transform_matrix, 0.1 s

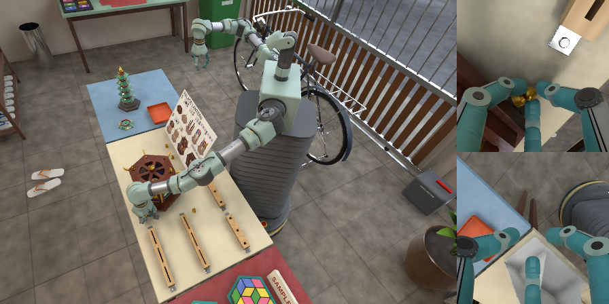R 485 -349 305, 0 0 -100, -80 60 0, 34, tips 0 -25 146, 21 12 147, -22 12 146. L 554 533 16, 3 -7 -100, -5 100 -7, 13, tips 0 13 146, 14 -8 146, -13 -8 146. Base. Camera 149 1103 1241, 5 -65 -76, -99 -15 7
right matrix: -0.600 -0.800 0.002 0.485 -0.800 0.600 -0.001 -0.349 0.000 -0.003 -1.000 0.305; gripper: 0.034; thumb: 0.000 -0.025 0.146; index: 0.021 0.012 0.147; middle: -0.022 0.012 0.146
left matrix: -0.998 -0.048 0.030 0.554 -0.050 0.996 -0.072 0.533 -0.027 -0.073 -0.997 0.016; gripper: 0.013; thumb: 0.000 0.013 0.146; index: 0.014 -0.008 0.146; middle: -0.013 -0.008 0.146
base: 0.000 0.000 0.000

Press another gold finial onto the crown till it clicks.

right matrix: -0.600 -0.800 0.003 0.484 -0.800 0.600 0.000 -0.349 -0.002 -0.002 -1.000 0.305; index: 0.021 0.013 0.147; middle: -0.021 0.013 0.146
left matrix: -0.998 -0.048 0.031 0.554 -0.051 0.996 -0.072 0.533 -0.027 -0.073 -0.997 0.016; gripper: 0.000; thumb: 0.000 0.009 0.145; index: 0.008 -0.005 0.144; middle: -0.008 -0.005 0.144
